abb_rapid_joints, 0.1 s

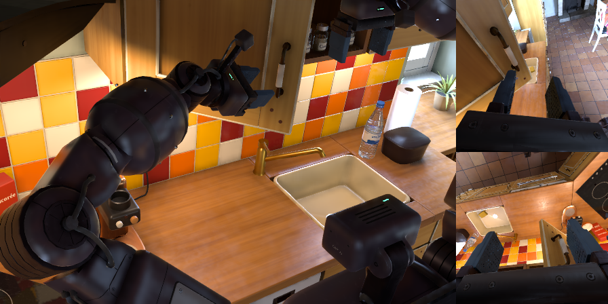R joints 166 59 -117 78 -26 115 -133, 356 -155 819, 0 0 -100, 0 100 0, 94. L joints 144 75 -105 111 12 29 -81, 425 20 741, 14 -96 -23, -91 -3 -42, 46. Torso joints 350. Camera -264 538 1154, 69 -47 -55, -51 -85 8
T_ROB_R: MoveAbsJ [165.7,59.1,-117.0,77.9,-25.6,115.2,-132.7], vmax, fine, tool0;
T_ROB_R: g_MoveTo 94.0;
T_ROB_L: MoveAbsJ [144.2,74.7,-105.3,111.5,11.7,29.0,-81.1], vmax, fine, tool0;
T_ROB_L: g_MoveTo 45.8;
Set_torso [350.4];

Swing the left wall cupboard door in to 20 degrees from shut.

T_ROB_L: MoveAbsJ [142.0,74.9,-103.2,115.6,15.8,17.2,-79.8], vmax, fine, tool0;
